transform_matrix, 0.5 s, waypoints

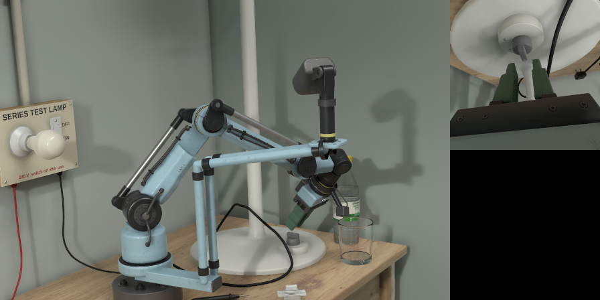R 362 -211 100, 10 61 -79, -99 16 0, 26. Camera -1236 -902 631, 86 47 -19, 47 -88 -5
matrix: -0.128 -0.987 0.098 0.362 -0.778 0.161 0.607 -0.211 -0.615 0.001 -0.789 0.100; gripper: 0.026

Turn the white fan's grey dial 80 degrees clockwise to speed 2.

matrix: -0.128 -0.987 0.098 0.364 -0.779 0.161 0.607 -0.200 -0.614 0.001 -0.789 0.079; gripper: 0.016
